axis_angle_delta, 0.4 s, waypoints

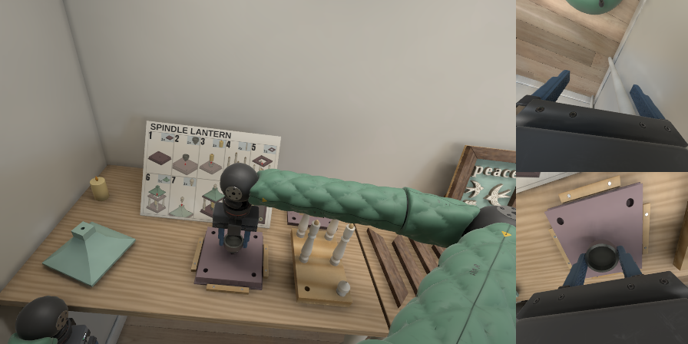R 575 -263 938, 0 0 -100, -16 -99 0, 53. L 428 150 677, 0 0 -100, 0 100 0, 110. Camera 108 -199 1528, 79 -17 -59, -13 -98 12

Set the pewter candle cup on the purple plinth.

right position: 0.0 0.0 -1.9; rotation: -0.79 -0.62 0.00 0.4; gripper: 4.4
left position: 0.0 0.0 0.0; rotation: -0.73 -0.68 -0.01 0.1
